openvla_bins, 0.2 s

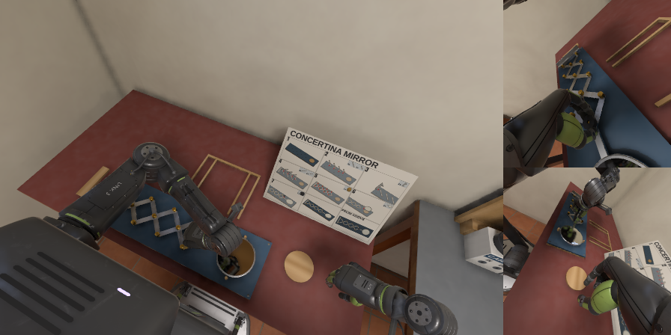R 224 323 615, -6 54 84, -72 -60 34, 10, tips 15 29 125, 15 64 125, 7 43 74, -10 40 66, -21 39 59. L -164 237 778, -6 55 84, 90 38 -19, 21, tips 17 -28 124, 24 -63 125, 6 -65 125, -10 -43 56, -22 -42 51. Base. Camera 838, 6 -54 -84

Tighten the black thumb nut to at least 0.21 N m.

128 128 128 128 128 128 26 128 128 128 128 128 128 128 128 128 128 128 128 128 128 128 128 128 128 128 134 139 20 130 138 130 129 123 130 128 126 129 128 128 128 128 128 128 128 128 128
